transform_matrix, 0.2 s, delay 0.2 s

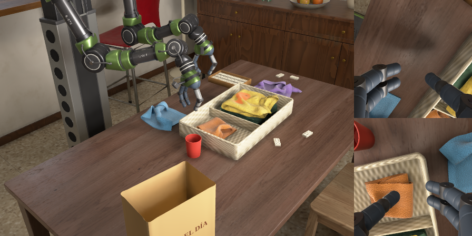R 597 -40 138, 0 1 -100, -97 23 0, 37, tips 0 -27 146, 12 26 147, -12 27 147. L 485 245 153, 0 0 -100, 95 31 0, 34, tips 0 26 146, 12 -25 146, -12 -25 147. Base. Camera 1334 -1145 864, -51 69 -51, 82 57 -4
right matrix: -0.233 -0.973 -0.003 0.597 -0.973 0.233 0.006 -0.040 -0.005 0.004 -1.000 0.138; gripper: 0.037; thumb: 0.000 -0.027 0.146; index: 0.012 0.026 0.147; middle: -0.012 0.027 0.147
left matrix: -0.310 0.951 0.000 0.485 0.951 0.310 -0.003 0.245 -0.003 -0.001 -1.000 0.153; gripper: 0.034; thumb: 0.000 0.026 0.146; index: 0.012 -0.025 0.146; middle: -0.012 -0.025 0.147
base: 0.000 0.000 0.000

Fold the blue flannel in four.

right matrix: -0.138 -0.990 -0.039 0.567 -0.990 0.136 0.042 -0.056 -0.037 0.044 -0.998 0.135; gripper: 0.007; thumb: 0.000 -0.013 0.141; index: 0.012 0.014 0.144; middle: -0.012 0.015 0.144
left matrix: -0.212 0.977 -0.002 0.483 0.977 0.212 -0.002 0.193 -0.001 -0.002 -1.000 0.146; gripper: 0.028; thumb: 0.000 0.023 0.146; index: 0.012 -0.021 0.146; middle: -0.012 -0.021 0.146
